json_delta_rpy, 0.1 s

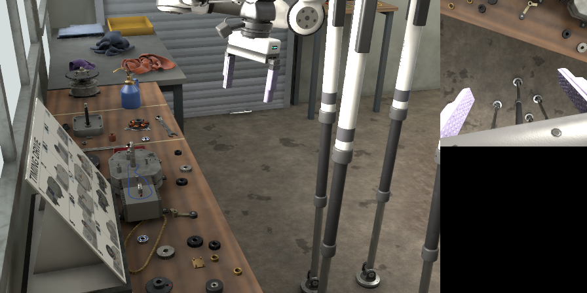R 421 358 305, 11 7 -99, 70 -71 3, 110. Base. Camera 518 1449 690, -3 -90 -43, -100 3 0

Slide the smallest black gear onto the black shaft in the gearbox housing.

{"base": {"forward": 8.3, "left": -10.9, "turn_left": 0.0}}
